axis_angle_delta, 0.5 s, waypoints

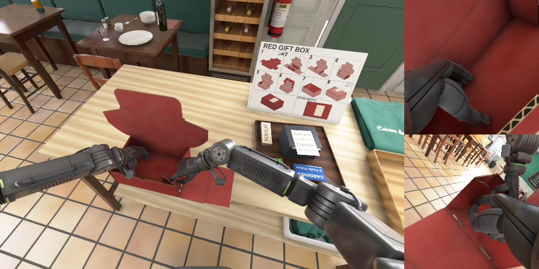R 428 60 799, -1 18 -98, -4 98 18, 0, tips 28 66 80, 25 93 101, 5 33 54, -8 32 49, -18 31 46. L 496 233 794, 2 0 -100, -92 40 -2, 66, tips 11 1 104, 17 -78 106, 4 -78 105, -10 -79 102, -23 -80 90. Base. Head 0 50. Camera 127 -1 1418, 64 0 -77, 0 -100 0

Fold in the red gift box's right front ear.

right position: -2.2 -7.1 0.0; rotation: 0.25 -0.05 -0.97 20.0; thumb: 0.0 0.0 0.0; index: 0.0 0.0 0.1; middle: 0.0 0.0 0.0; ring: 0.0 -0.1 0.1; little: 0.0 0.0 0.0
left position: -0.1 0.2 -1.0; rotation: -0.42 -0.90 0.10 1.2; gripper: 6.4; thumb: 0.2 -0.3 0.1; index: 0.0 0.0 0.0; middle: 0.0 -0.1 0.0; ring: 0.0 0.0 0.0; little: 0.0 0.1 0.0
base: 0.0 0.0 0.0
